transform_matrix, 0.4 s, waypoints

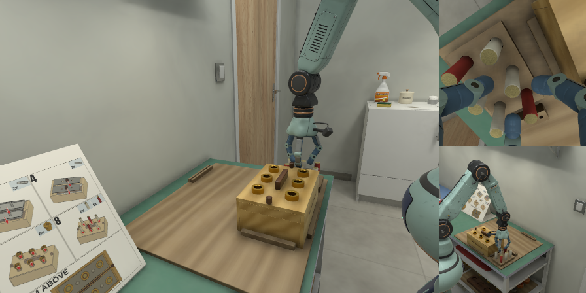R 388 -4 102, 0 0 -100, 69 73 0, 44, tips 0 -30 147, 26 15 147, -26 15 147. Base. Camera 42 701 399, 68 -66 -30, -71 -71 -5
matrix: -0.727 0.687 -0.003 0.388 0.687 0.727 0.000 -0.004 0.003 -0.002 -1.000 0.102; gripper: 0.044; thumb: 0.000 -0.030 0.147; index: 0.026 0.015 0.147; middle: -0.026 0.015 0.147
base: 0.000 0.000 0.000

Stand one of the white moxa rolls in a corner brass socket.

matrix: -0.730 0.683 -0.001 0.388 0.683 0.730 0.002 -0.004 0.002 0.001 -1.000 0.084; gripper: 0.018; thumb: 0.000 -0.017 0.147; index: 0.014 0.008 0.147; middle: -0.015 0.009 0.147
base: -0.001 0.000 0.000
